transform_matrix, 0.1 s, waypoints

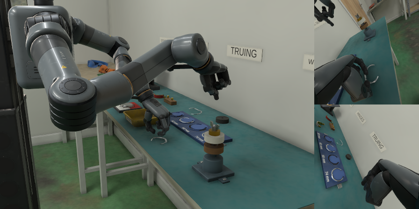R 565 -245 197, 34 -1 -94, 70 68 24, 0, tips 23 43 81, 23 47 124, 6 44 75, -13 40 67. L 410 -74 17, 1 0 -100, -67 74 -1, 7, tips 17 -29 107, 25 -62 108, 6 -44 75, -13 -40 66. Camera 154 -1088 433, 24 93 -27, 97 -25 -1
right matrix: -0.633 0.695 0.341 0.565 0.736 0.676 -0.011 -0.245 -0.238 0.244 -0.940 0.197; gripper: 0.000; thumb: 0.023 0.043 0.081; index: 0.023 0.047 0.124; middle: 0.006 0.044 0.075; ring: -0.013 0.040 0.067
left matrix: -0.740 -0.672 0.007 0.410 -0.672 0.740 -0.002 -0.074 -0.004 -0.007 -1.000 0.017; gripper: 0.007; thumb: 0.017 -0.029 0.107; index: 0.025 -0.062 0.108; middle: 0.006 -0.044 0.075; ring: -0.013 -0.040 0.066

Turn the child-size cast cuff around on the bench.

right matrix: -0.633 0.695 0.340 0.566 0.737 0.676 -0.012 -0.245 -0.238 0.243 -0.940 0.197; thumb: 0.025 0.043 0.080; ring: -0.013 0.041 0.066
left matrix: -0.785 -0.620 -0.001 0.409 -0.620 0.785 0.001 -0.072 0.000 0.001 -1.000 0.017; thumb: 0.017 -0.028 0.107; index: 0.025 -0.063 0.109; middle: 0.006 -0.044 0.076; ring: -0.013 -0.039 0.067
